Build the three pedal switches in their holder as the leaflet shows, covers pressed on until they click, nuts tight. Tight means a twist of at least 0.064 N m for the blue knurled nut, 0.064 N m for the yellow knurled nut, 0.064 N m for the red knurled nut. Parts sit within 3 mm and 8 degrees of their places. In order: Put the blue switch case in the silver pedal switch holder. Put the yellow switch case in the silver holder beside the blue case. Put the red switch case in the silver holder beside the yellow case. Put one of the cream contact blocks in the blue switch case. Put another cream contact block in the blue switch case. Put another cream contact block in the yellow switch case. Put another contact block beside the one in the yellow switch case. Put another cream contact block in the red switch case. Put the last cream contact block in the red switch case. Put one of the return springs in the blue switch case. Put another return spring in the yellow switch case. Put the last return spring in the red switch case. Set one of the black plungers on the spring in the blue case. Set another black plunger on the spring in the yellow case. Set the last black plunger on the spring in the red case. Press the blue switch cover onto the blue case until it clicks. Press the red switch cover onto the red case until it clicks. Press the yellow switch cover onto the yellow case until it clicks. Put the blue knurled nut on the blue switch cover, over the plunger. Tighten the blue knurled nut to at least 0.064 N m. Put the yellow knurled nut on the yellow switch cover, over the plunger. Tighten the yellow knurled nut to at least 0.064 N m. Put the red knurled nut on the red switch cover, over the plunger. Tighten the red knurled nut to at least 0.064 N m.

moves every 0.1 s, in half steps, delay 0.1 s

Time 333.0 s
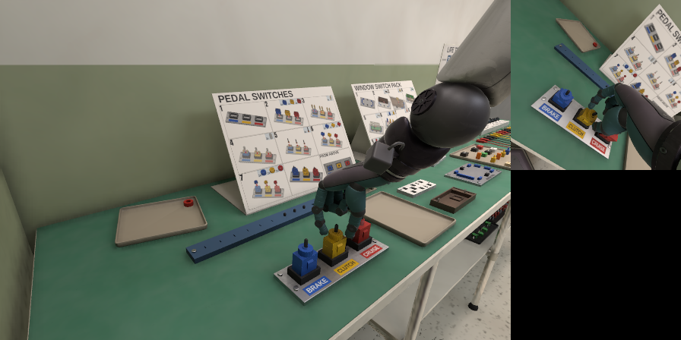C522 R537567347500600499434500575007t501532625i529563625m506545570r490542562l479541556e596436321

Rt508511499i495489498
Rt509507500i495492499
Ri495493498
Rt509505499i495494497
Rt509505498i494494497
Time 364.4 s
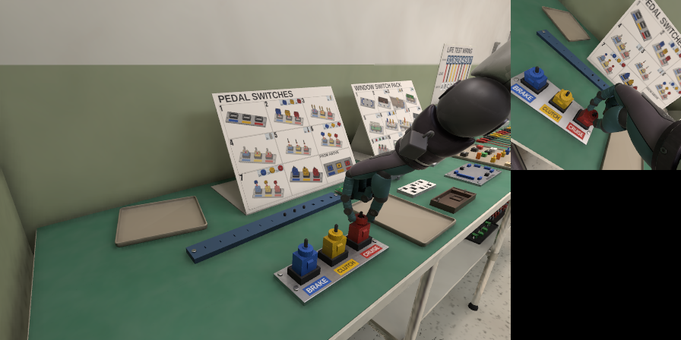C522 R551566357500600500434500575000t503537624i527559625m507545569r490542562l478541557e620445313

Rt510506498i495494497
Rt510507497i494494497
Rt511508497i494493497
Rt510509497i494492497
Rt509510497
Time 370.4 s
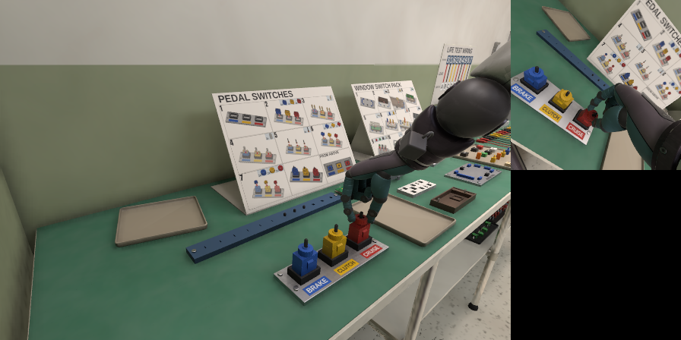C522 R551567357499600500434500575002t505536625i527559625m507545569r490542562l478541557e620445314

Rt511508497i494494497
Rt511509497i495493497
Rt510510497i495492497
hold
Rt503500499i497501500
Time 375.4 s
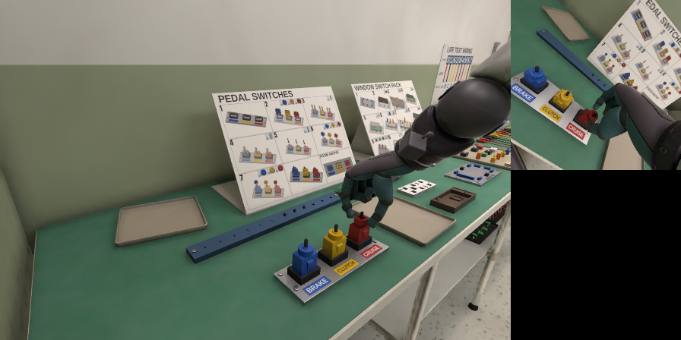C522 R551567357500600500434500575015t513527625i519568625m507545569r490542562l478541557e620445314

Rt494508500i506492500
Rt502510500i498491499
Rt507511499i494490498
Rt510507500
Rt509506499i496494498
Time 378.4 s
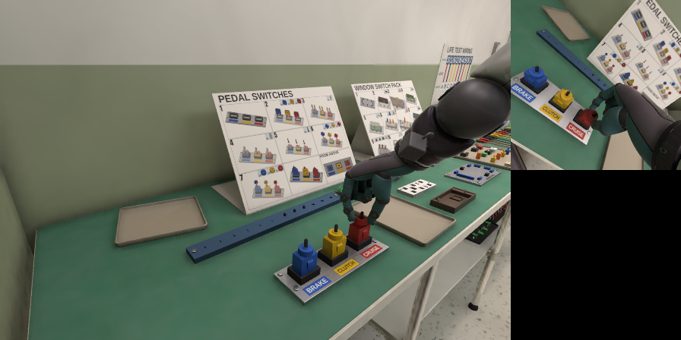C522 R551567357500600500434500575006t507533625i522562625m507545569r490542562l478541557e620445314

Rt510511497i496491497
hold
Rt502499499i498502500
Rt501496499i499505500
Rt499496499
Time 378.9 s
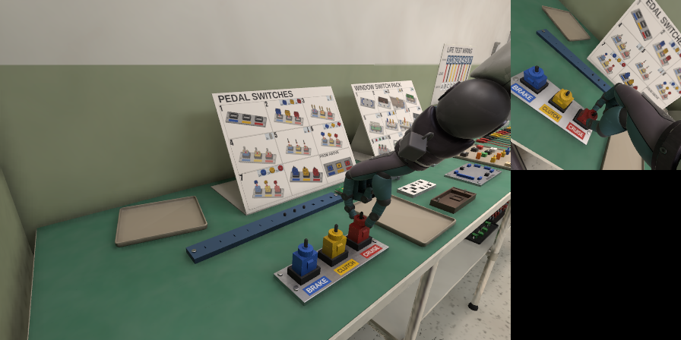C522 R551567357500600500434500575009t518531625i515564625m507545569r490542562l478541557e620445314

Rt494498500i504503500
Rt488501500i510499500
Rt485505500i514495500
Rt488508500i511493500
Rt496509500i505492499
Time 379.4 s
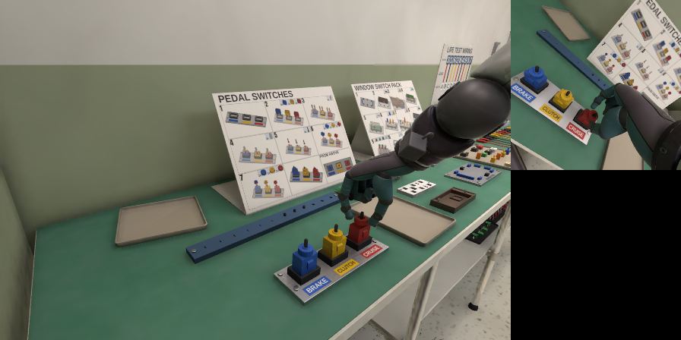C522 R551567357500600500434500575012t507529624i524567625m507545569r490542562l478541557e620445314

Rt504510499i498491498
Rt508511499i495490498
Rt509506499
Ri495493498
Rt509505499i495494497
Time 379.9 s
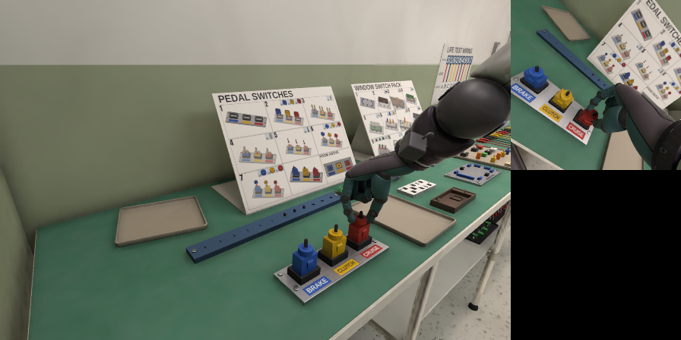C522 R551567357500600500434500575000t503537624i528559625m507545569r490542562l478541557e620445314

Rt509506498i494494497
Rt510507498i494494497
Rt510508497i494493497
Rt510509497i495492497
Rt509510497i496491497
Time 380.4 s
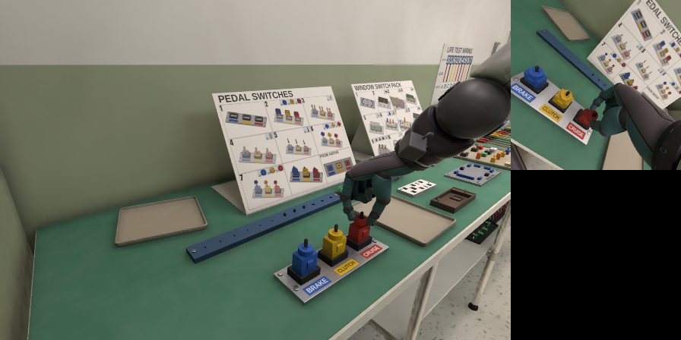C522 R551567357500600500434500575007t510532625i521563625m507545569r490542562l478541557e620445314

hold
Rt503500499i497501500
Rt502498499i499504500
Rt501496499i499505500
Rt497497500i502504500
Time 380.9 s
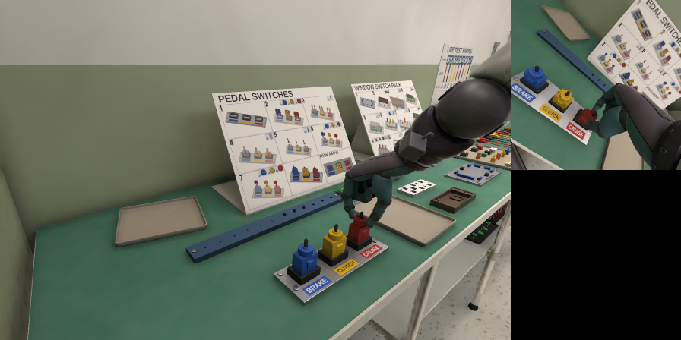C522 R551567357500600500434500575010t517530624i515565625m507545569r490542562l478541557e620445314

Rt491499500i508501500
Rt485504500i513496500
Rt485507500i513493500
Rt492508500i507493500
Rt501509500i500492499
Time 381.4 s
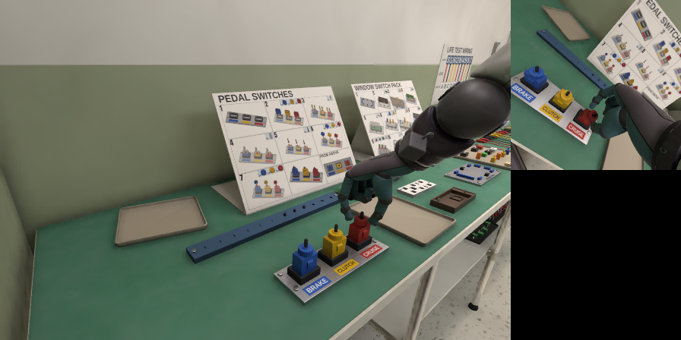C522 R551567357500600500434500575010t504530624i527565625m507545569r490542562l478541557e620445314

Rt507511499i495490498
Rt508510499i494490497
Rt509506499i496493498
Ri496494498
Rt510506499i496494498
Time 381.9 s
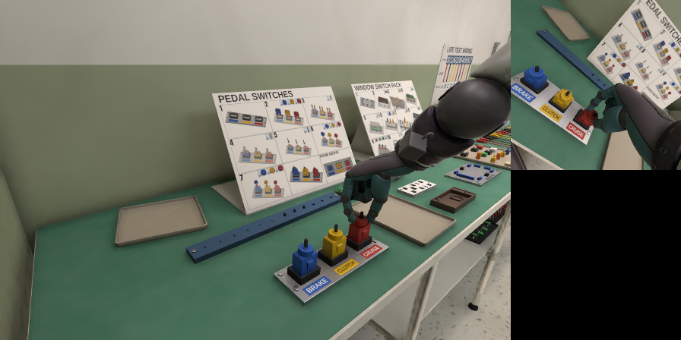C522 R551567357500600500434500575001t503537625i527559625m507545569r490542562l478541557e620445314

Rt510507498i494494497
Rt511507498i494494497
Rt511508497i494493497
Rt510509497i495492497
hold
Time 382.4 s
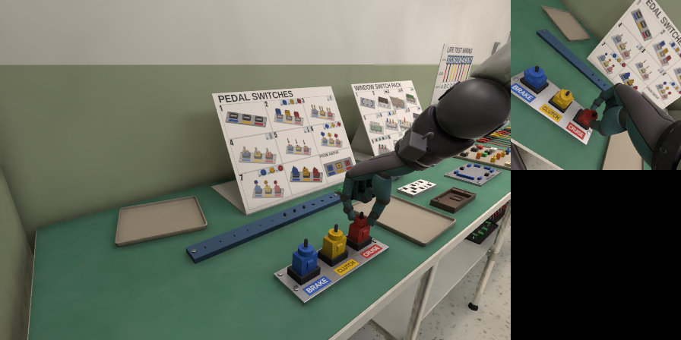C522 R551567357500600500434500575007t511532625i520563625m507545569r490542562l478541557e620445314

Rt506511497
Rt502499499i498503500
Rt501496499i498505500
Rt499496500i499505500
Rt494498500i506502500
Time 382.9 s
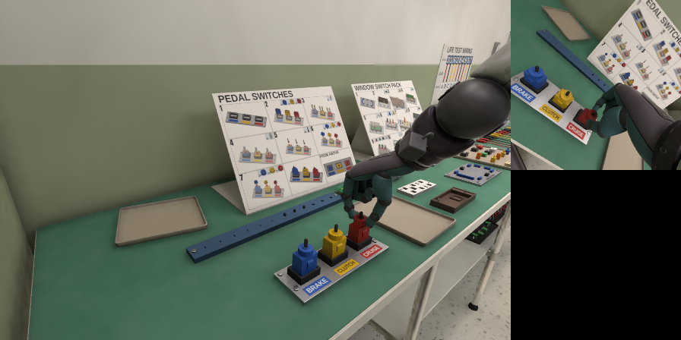C522 R551567357500600500434500575011t517530624i515566625m507545569r490542562l478541557e620445314

Rt488502500i512498500
Rt485506500i515494500
Rt489508500i510493500
Rt497509500i503492499
Rt504510499i496490498
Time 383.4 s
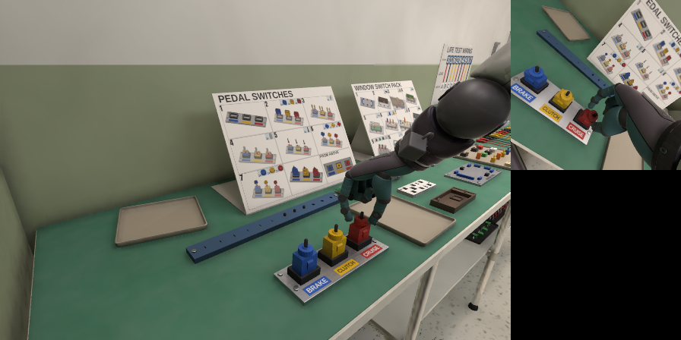C522 R551567357500600500434500575008t502532625i530564625m507545569r490542562l478541557e620445314

Rt508510498i494489497
Rt509506499i495493498
Ri496494498
R500500498t509505499i495494498
Rt510506498i495494497
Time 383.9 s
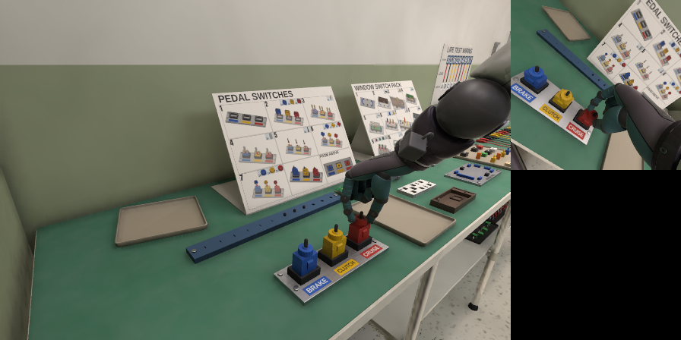C522 R551567357500600500434500575001t504536625i527559625m507545569r490542562l478541557e620445314

Rt510507498i494494497
Rt511508497i494494497
Rt510509497i494493497
Rt509510497
Rt507511497i498491498
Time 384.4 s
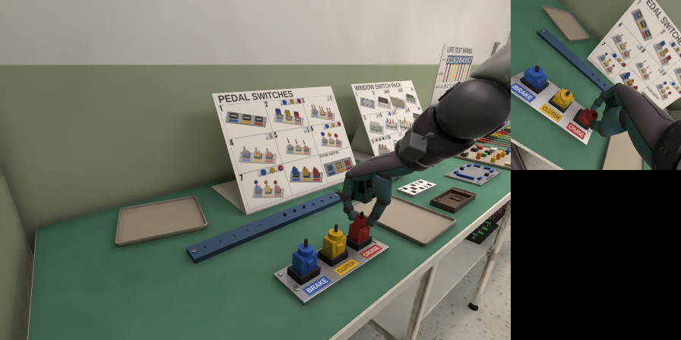C522 R551567357500600500434500575008t512532625i519563625m507545569r490542562l478541557e620446314

Rt503500499i498501500
Rt502497499i498504500
Rt501496500i499504500
Rt496497500i503503500
Rt489500500i509500500
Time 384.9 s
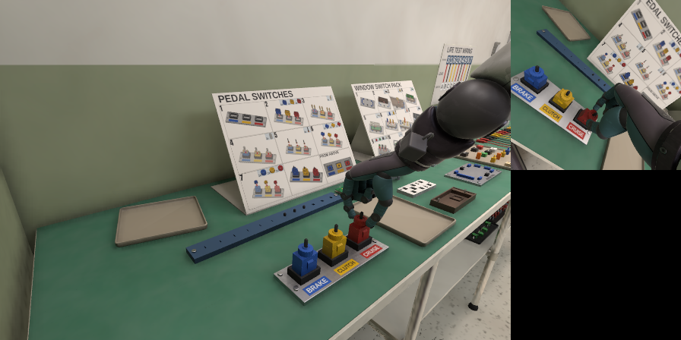C522 R551567357500600500434500575012t517529624i515567625m507545569r490542562l478541557e620446314

Rt485504500i514496500
Rt486507500i513494500
Rt494508500i506492499
Rt502510499i499491498
Rt508511499i494489498
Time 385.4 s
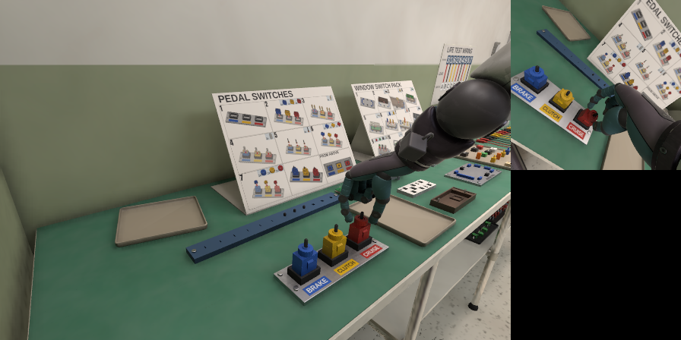C522 R551567357500600500434500575006t501533625i530563625m507545569r490542562l478541557e620446314

Rt509507500
Ri496494499
Rt509505499i496494498
Rt509506498i495494497
Rt510507498i494494497
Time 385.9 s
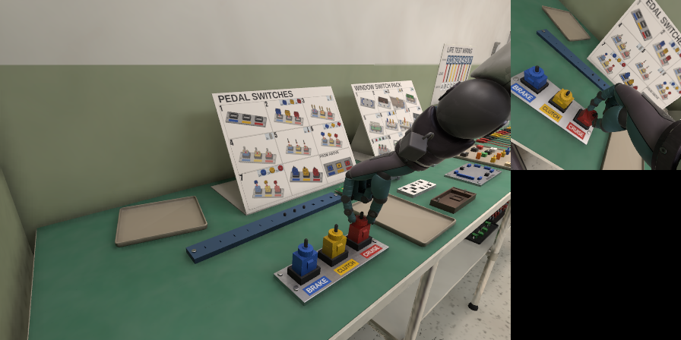C522 R551567357500600500434500575002t504536625i527559625m507545569r490542562l478541557e620445314

Rt511508497i494494497
Rt511509497i494493497
Rt510510497i495492497
Rt508510497
Rt504500500i498500500
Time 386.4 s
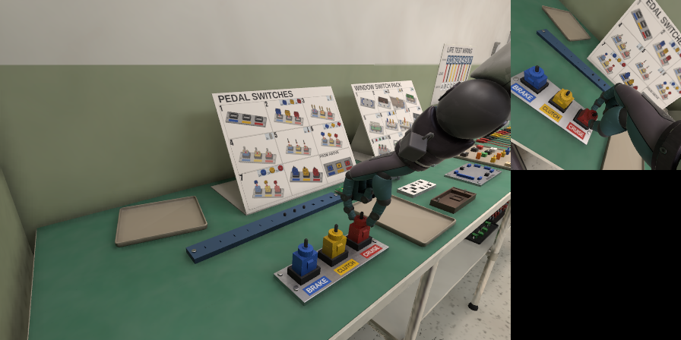C522 R551567357500600500434500575008t513532625i518564625m507545569r490542562l478541557e620446314

Rt502498499i498503500
Rt502496499i499505500
Rt499497499i501504499
Rt492499500i507502500
R498500500t486503500i512497500
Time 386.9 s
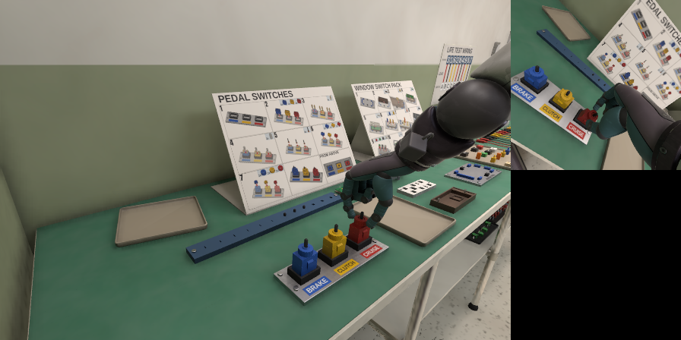C522 R551567357500600500434500575014t517528624i515568625m507545569r490542562l478541557e620446314

Rt485507500i514494500
Rt491508500i509492500
R500500498t499509500i502492499
Rt506510499i496490498
Rt508510499i494490498
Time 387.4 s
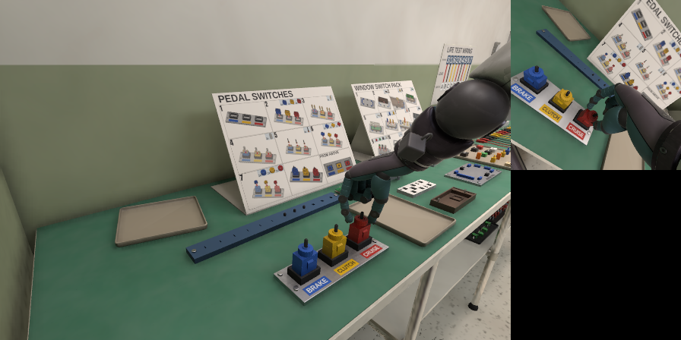C522 R551567357500600500434500575003t501535625i530561625m507545569r490542562l478541557e620446314

Rt508506499i495493498
Rt508505499i495494498
Rt509505499
Rt510506498i495494497
Rt511507498i494494497
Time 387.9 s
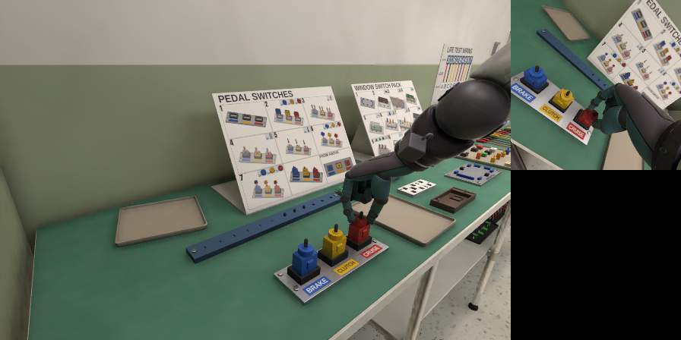C522 R551567357500600500434500575002t505535625i526560625m507545569r490542562l478541557e620446314

Rt511508497i493494497
Rt510509497i494493497
Rt509510497
Rt507511497
Rt503499499i498502500
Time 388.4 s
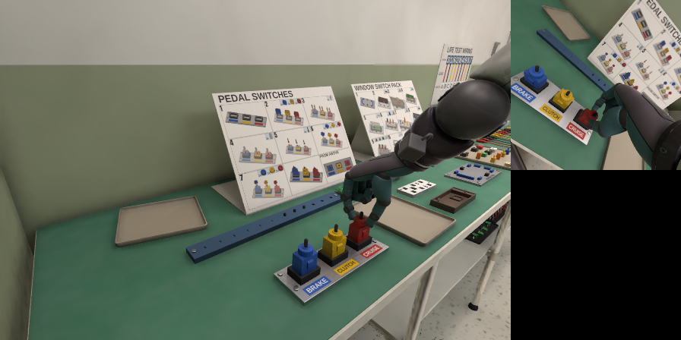C522 R551567357500600500434500575008t514531625i517564625m507545569r490542562l478541557e620446314

Rt501496499i498505500
hold
Rt495498500i504503500
Rt489501500i511499500
Rt485505500i515495500
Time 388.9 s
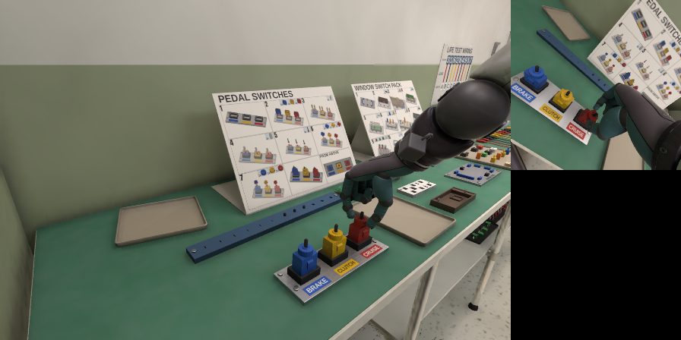C522 R551567357500600500434500575014t516528624i515568625m507545569r490542562l478541557e620446314

Rt488507500i512493500
Rt495508500i504492499
Rt503510500i497490499
Rt508511499i494489498
Rt509507500i495493499
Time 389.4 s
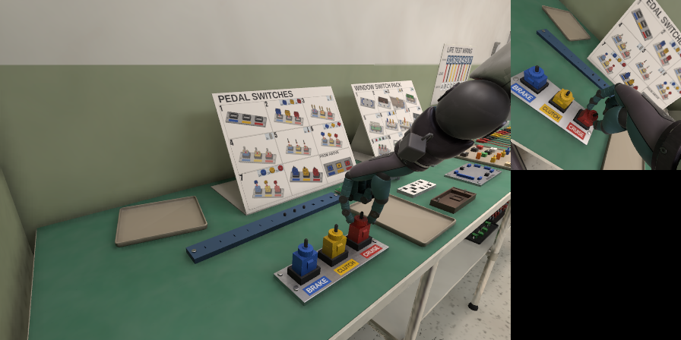C522 R551567357500600500434500575001t502536624i529559625m507545569r490542562l478541557e620446314

Ri496494498
Rt509505499i496494497
Rt509506498i495494497
Rt510507498i494494497
Rt511508497i494494497
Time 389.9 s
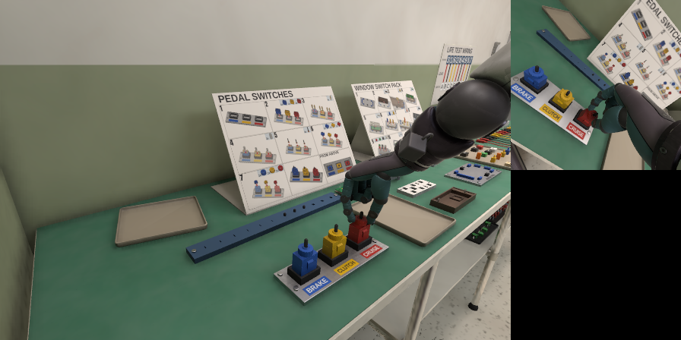C522 R551567357500600500434500575003t506535625i525560625m507545569r490542562l478541557e620446314

Rt511509497i494493497
Rt510510496i495492497
hold
Rt503500499i498501500
Rt502497500i499504500
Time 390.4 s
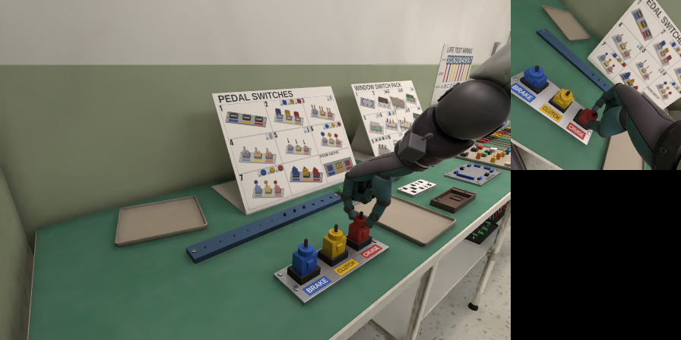C522 R551567357500600500434500575008t516531625i516564625m507545569r490542562l478541557e620446314

Rt501496500i499505500
Rt498497500i502503500
Rt491500500i508500500
Rt485504500i513496500
Rt485507500i513494500
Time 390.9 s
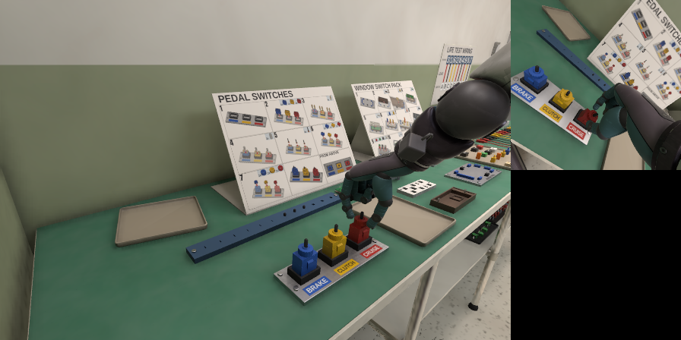C522 R551567357500600500434500575014t514527625i518568625m507545569r490542562l478541557e620446314

Rt492508500i508493500
Rt501509499i501491499
Rt507511499i495489498
Rt508510498i494490497
Rt508505500i495494498
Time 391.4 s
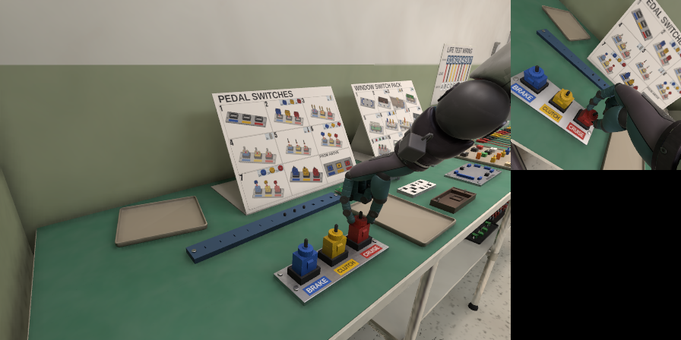C522 R551567357500600500434500575000t503537624i529559625m507545569r490542562l478541557e620446314

Rt509505499
Rt510505499i495494497
Rt510506498i494494497
Rt511507498i494494497
Rt511508497i494493497
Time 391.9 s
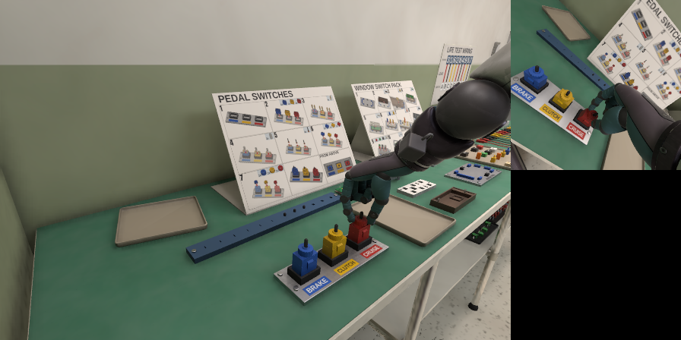C522 R551567357500600500434500575004t506534625i524561625m507545569r490542562l478541557e620446314

Rt510510497i495492497
Rt508511496
Rt507511497
Rt503499499i499502500
Rt502496499i499505500
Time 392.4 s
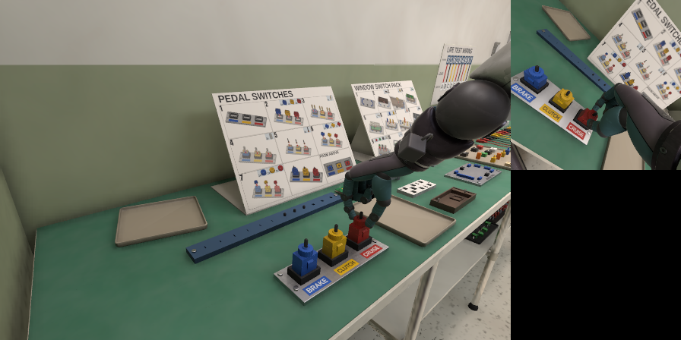C522 R551567357500600500434500575008t516531625i516564625m507545569r490542562l478541557e620446314

R500500498t499496500e506504500
Rt493498500i505502500e506504500
Rt487502500i512498500
Rt484506500i514494500
Rt489508500i510493500
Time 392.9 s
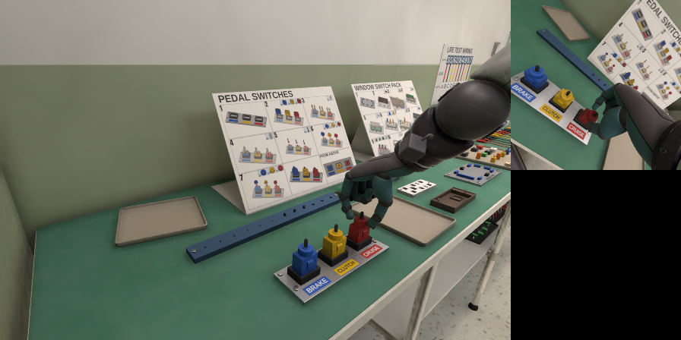C522 R551567357500600500434500575014t511528625i520568625m507545569r490542562l478541557e621446314

Rt497509500i503492499
Rt505510499i497491498
Rt508511499i494490498
Rt509506499i495493498
Ri496494498
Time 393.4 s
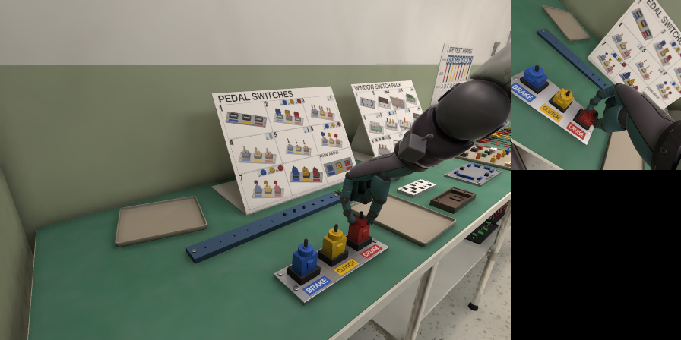C522 R551567357500600500434500575000t503538624i528559625m507545569r490542562l478541557e621446314

Rt510505499i496494498
Rt510506498i495494497
Rt510507498i494494497
Rt511508497i494494497
Rt510509497i494493497
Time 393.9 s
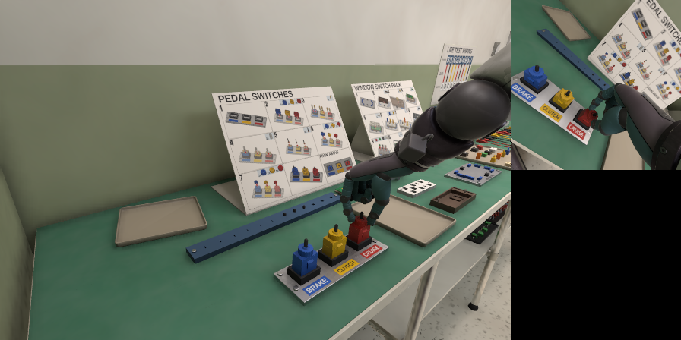C522 R551567357500600500434500575005t508533625i523562625m507545569r490542562l478541557e621446314

Rt509510497
Rt507511497i497491498
Rt504500499i498501500
Rt502497499i498504500
Rt501496500i499504500
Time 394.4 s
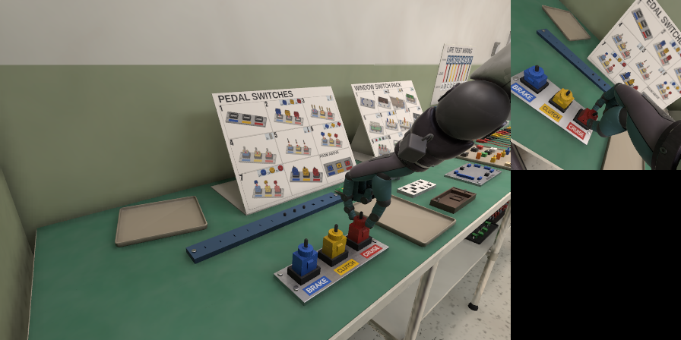C522 R551567357500600500434500575009t516531625i516565625m507545569r490542562l478541557e621446314

Rt496497500i503503500
Rt490500500i510500500
Rt485504500i514496500
Rt486507500i512493500
Rt494508500i506492499
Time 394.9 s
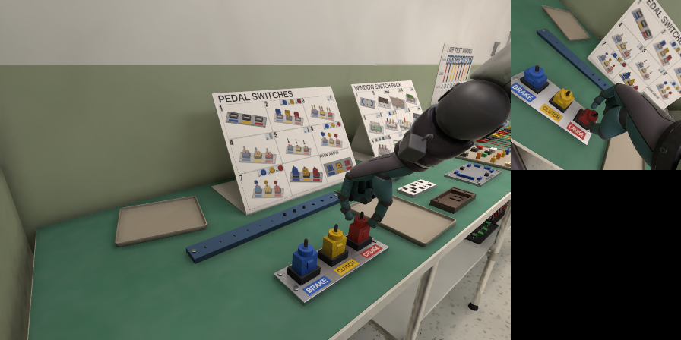C522 R551567357500600500434500575013t508528625i524567625m507545569r490542562l478541557e621446314

Rt502510499i498491498
Rt508511499i495490498
Rt509507499i495493498
hold
Rt509505499i496494498
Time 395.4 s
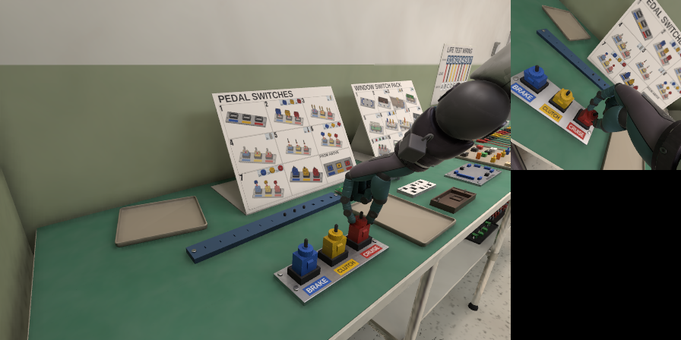C522 R551567357500600500434500575000t503537625i528559625m507545569r490542562l478541557e621446314

Rt509506499i495494498
Rt510506498i494494497
Rt511507497i494494497
Rt511509497i494493497
Rt510510497i495492497
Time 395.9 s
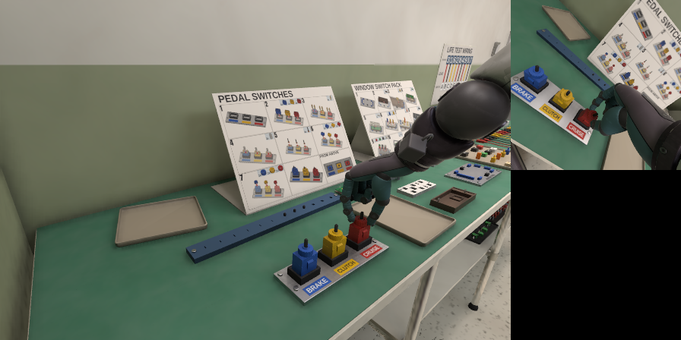C522 R551567357500600500434500575006t509533625i522562625m507545569r490542562l478541557e621446314

Rt508511497
Rt504501499i497501500
Rt502498499i498503500
Rt502496499i499505500
Rt499497500i501504500
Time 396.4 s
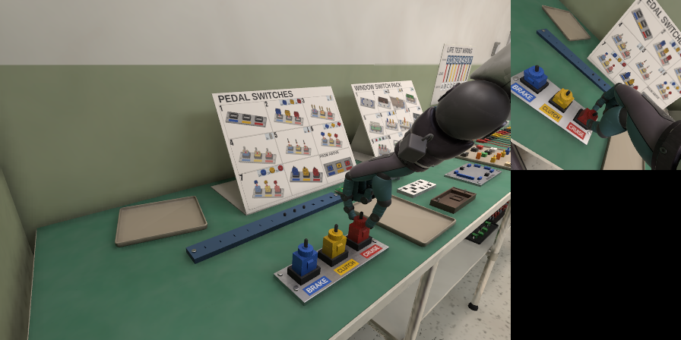C522 R551567357500600500434500575010t516530625i515565625m507545569r490542562l478541557e621446314

Rt493499500i507501500
Rt486503500i512497500
Rt485507500i514494500
Rt490508500i508493500
Rt499509500i502492499
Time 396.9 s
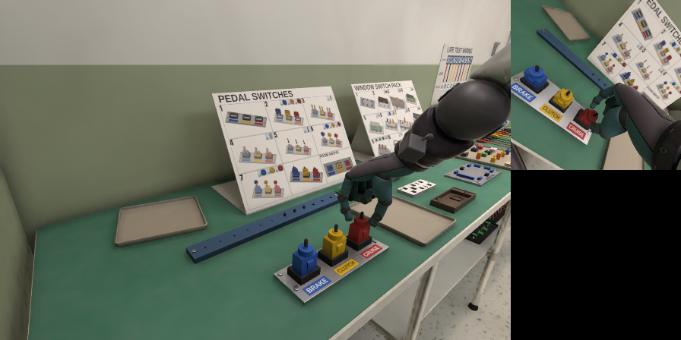C522 R551567357500600500434500575011t505530624i527566625m507545569r490542562l478541557e621446314

Rt506510499i496490498
Rt508510498i494489497
Rt508506499i495493498
Rt509505500i496494498
Rt510505499i496494497
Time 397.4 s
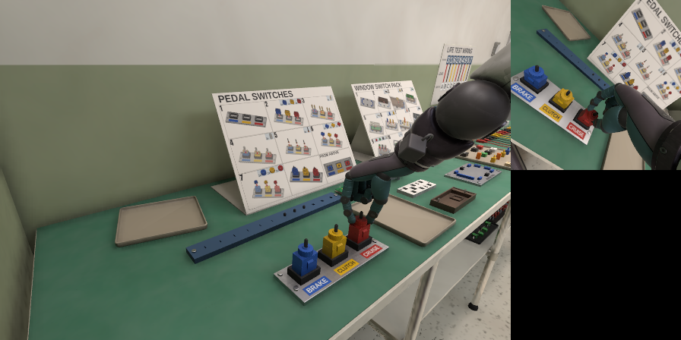C522 R551567357500600500434500575000t503537624i527559625m507545569r490542562l478541557e621446314

Rt510506498i495494497
Rt511507497i494494497
Rt510508497i493493497
Rt510509497i494492497
Rt509510497
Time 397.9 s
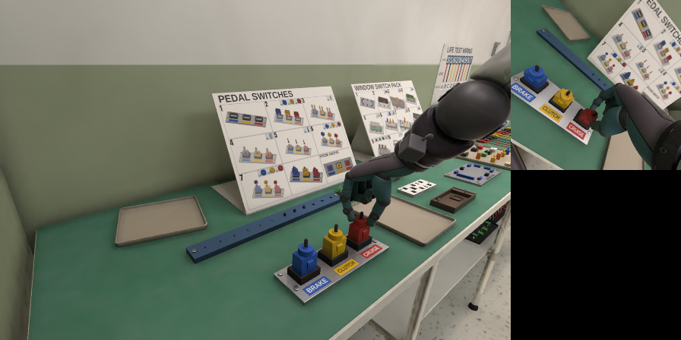C522 R551567357500600500434500575007t510532625i521563625m507545569r490542562l478541557e621446314

Ri498491498
Rt503500499i498502500
Rt502496499i499505500
Rt500496500
Rt495498500i505503500
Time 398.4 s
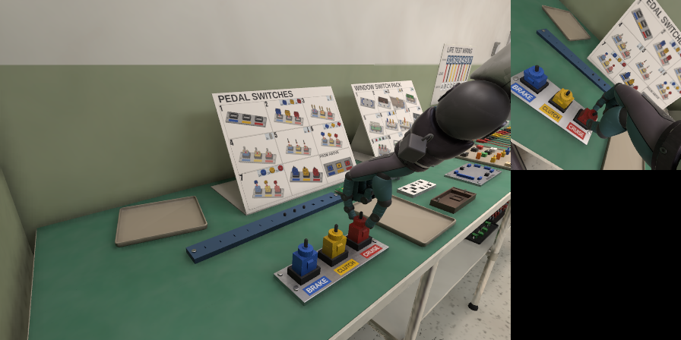C522 R551567357500600500434500575011t517530624i515566625m507545569r490542562l478541557e621446314

Rt488501500i510499500
Rt485506500i514495500
Rt488508500i511493500
Rt495508500i504492499
Rt503510499i497491498
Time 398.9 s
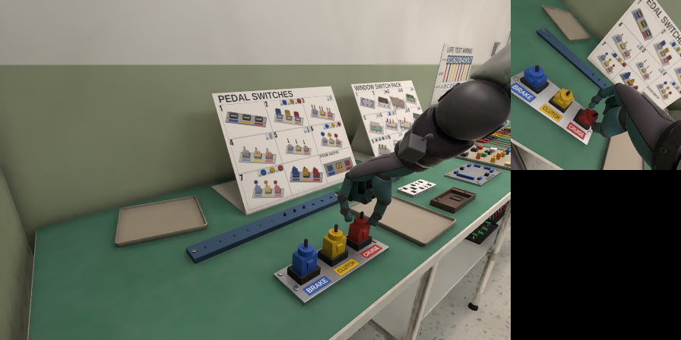C522 R551567357500600500434500575008t503532625i529564625m507545569r490542562l478541557e621446314

Rt508511499i495489498
Rt509507500i496493499
Ri496494498
Rt509505499i495494498
Rt510506498i495494497
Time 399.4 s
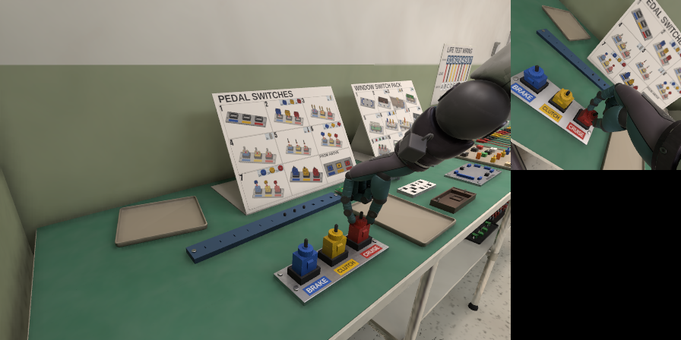C522 R551567357500600500434500575001t504536625i527559625m507545569r490542562l478541557e621446314

Rt510506497i494494497
Rt511508497i494494497
Rt510509497i494493497
Rt509510497i495492497
Rt508511497
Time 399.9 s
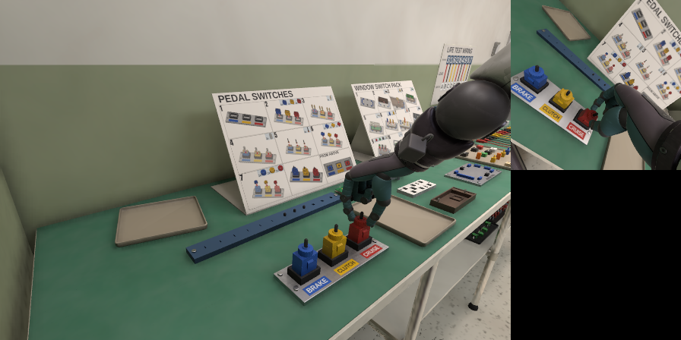C522 R551567357500600500434500575008t511532625i519563625m507545569r490542562l478541557e621446314

Rt504500499i498501500
Rt502497499i499504500
Rt501496499i499505500
Rt497497500i502503500
Rt491500500i508501500
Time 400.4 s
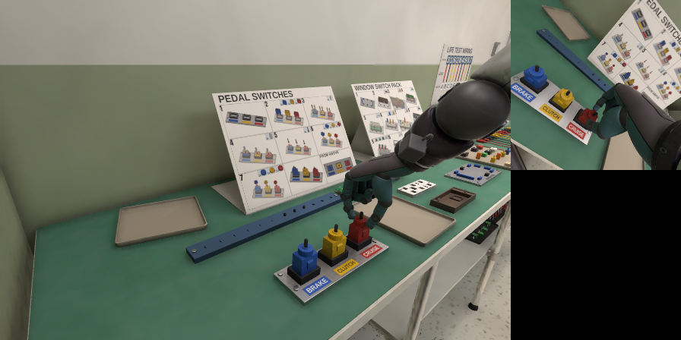C522 R551567357500600500434500575012t517529624i515567625m507545569r490542562l478541557e621446314

Rt486504500i514496500
Rt486507500i514494500
Rt492508500i507492500
Rt501509500i500491499
Rt507511499i495489498
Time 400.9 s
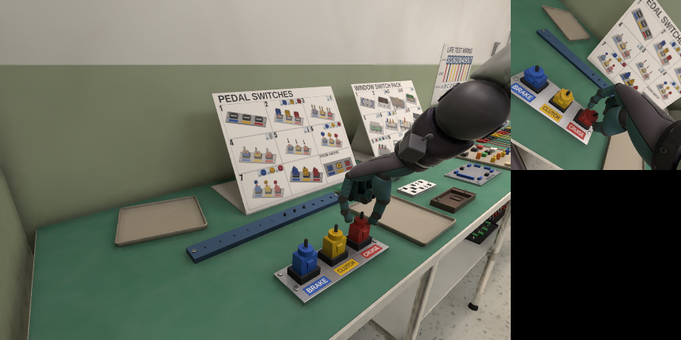C522 R551567357500600500434500575006t501533624i530563625m507545569r490542562l478541557e621446314

Rt508510499i494490497
Rt508506499i495494498
Rt509506499
Rt510506499i496495498
Rt510506498i495494497
